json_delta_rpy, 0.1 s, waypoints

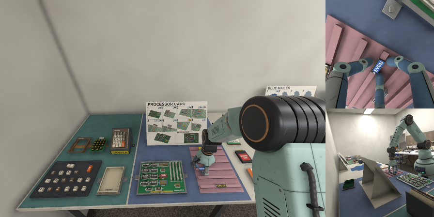R 436 -30 19, -1 0 -100, 100 -1 -1, 33, tips 0 -24 147, 21 12 146, -21 12 146. Base. Camera 63 207 690, 83 -3 -56, -4 -100 0

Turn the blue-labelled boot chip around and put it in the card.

{"arm": {"position": {"x": -0.2, "y": 0.2, "z": -0.8}, "rotation": {"roll": 0.2, "pitch": -0.1, "yaw": 0.2}, "grip": 0.14, "thumb": {"thumb_x": 0.0, "thumb_y": 6.0, "thumb_z": 0.0}, "index": {"index_x": -4.0, "index_y": -2.0, "index_z": 0.0}, "middle": {"middle_x": 6.5, "middle_y": -4.0, "middle_z": 0.0}}, "base": {"forward": -0.5, "left": 0.1, "turn_left": 0.0}}
